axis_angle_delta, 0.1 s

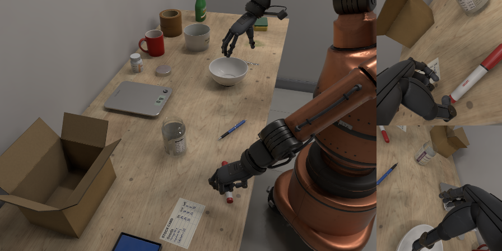R 413 -253 194, 0 0 -100, 100 0 0, 81, tips 13 -10 103, 18 89 104, 3 90 105, -11 90 102. L 681 112 46, -1 -1 -100, -91 42 1, 21, tips 14 -16 90, 14 -62 91, 5 -37 63, -8 -34 55. Camera 958 511 722, -30 -67 -68, -89 45 -5

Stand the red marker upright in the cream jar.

right position: 0.0 0.0 0.0
left position: -0.1 0.1 -0.4; gripper: 2.1; thumb: 0.0 0.0 0.0; index: 0.0 0.0 0.0; middle: 0.0 0.0 0.0; ring: 0.0 0.0 -0.1
